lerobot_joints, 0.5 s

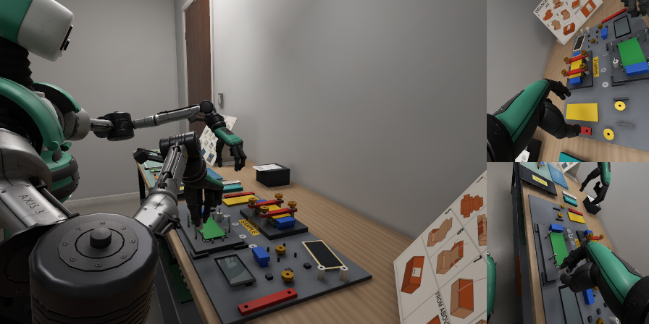R joints 60 60 -58 136 64 -67 20, 384 -77 105, 1 0 -100, 63 77 1, 7, tips 15 34 124, 24 56 126, 6 56 125, -10 41 57, -21 41 52. L joints 77 53 -60 83 98 -71 -36, 579 228 148, 1 -1 -100, -50 87 -1, 65, tips 15 -7 124, 24 -87 125, 6 -87 125, -10 -40 66, -21 -39 60. Torso joints 250. Base. Camera 212 -714 400, 40 89 -23, 91 -41 1
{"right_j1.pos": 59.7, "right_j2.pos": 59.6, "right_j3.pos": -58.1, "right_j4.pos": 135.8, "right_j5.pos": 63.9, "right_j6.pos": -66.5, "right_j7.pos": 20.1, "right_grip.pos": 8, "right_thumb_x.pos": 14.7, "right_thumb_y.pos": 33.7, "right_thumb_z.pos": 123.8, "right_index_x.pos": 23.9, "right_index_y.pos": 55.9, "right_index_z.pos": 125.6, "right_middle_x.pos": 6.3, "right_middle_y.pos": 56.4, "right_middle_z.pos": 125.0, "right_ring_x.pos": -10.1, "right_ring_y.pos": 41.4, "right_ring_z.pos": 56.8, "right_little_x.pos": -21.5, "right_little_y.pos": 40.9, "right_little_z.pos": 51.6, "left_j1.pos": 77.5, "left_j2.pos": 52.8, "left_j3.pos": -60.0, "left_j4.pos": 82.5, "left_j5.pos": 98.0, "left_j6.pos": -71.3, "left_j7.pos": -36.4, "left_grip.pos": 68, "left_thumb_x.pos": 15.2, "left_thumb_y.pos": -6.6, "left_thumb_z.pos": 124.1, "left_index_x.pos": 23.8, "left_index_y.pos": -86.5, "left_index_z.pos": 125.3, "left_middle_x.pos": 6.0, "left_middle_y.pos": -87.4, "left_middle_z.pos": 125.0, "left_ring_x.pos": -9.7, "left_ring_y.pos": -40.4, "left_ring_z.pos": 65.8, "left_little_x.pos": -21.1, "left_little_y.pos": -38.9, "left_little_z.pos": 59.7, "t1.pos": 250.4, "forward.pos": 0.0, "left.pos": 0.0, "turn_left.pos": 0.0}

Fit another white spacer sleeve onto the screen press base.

{"right_j1.pos": 61.9, "right_j2.pos": 48.0, "right_j3.pos": -61.2, "right_j4.pos": 132.4, "right_j5.pos": 58.0, "right_j6.pos": -71.9, "right_j7.pos": 25.9, "right_grip.pos": 0, "right_thumb_x.pos": 17.1, "right_thumb_y.pos": 43.7, "right_thumb_z.pos": 120.8, "right_index_x.pos": 22.8, "right_index_y.pos": 50.0, "right_index_z.pos": 123.5, "right_middle_x.pos": 6.1, "right_middle_y.pos": 51.8, "right_middle_z.pos": 123.1, "right_ring_x.pos": -10.5, "right_ring_y.pos": 41.5, "right_ring_z.pos": 56.7, "right_little_x.pos": -21.4, "right_little_y.pos": 41.7, "right_little_z.pos": 50.7, "left_j1.pos": 77.4, "left_j2.pos": 52.8, "left_j3.pos": -60.0, "left_j4.pos": 82.5, "left_j5.pos": 98.0, "left_j6.pos": -71.3, "left_j7.pos": -36.4, "left_grip.pos": 68, "left_thumb_x.pos": 15.2, "left_thumb_y.pos": -6.4, "left_thumb_z.pos": 124.8, "left_index_x.pos": 23.8, "left_index_y.pos": -86.6, "left_index_z.pos": 125.0, "left_middle_x.pos": 6.0, "left_middle_y.pos": -87.2, "left_middle_z.pos": 124.9, "left_ring_x.pos": -9.8, "left_ring_y.pos": -40.3, "left_ring_z.pos": 64.9, "left_little_x.pos": -20.9, "left_little_y.pos": -38.8, "left_little_z.pos": 59.7, "t1.pos": 250.4, "forward.pos": -0.1, "left.pos": 0.1, "turn_left.pos": 0.0}
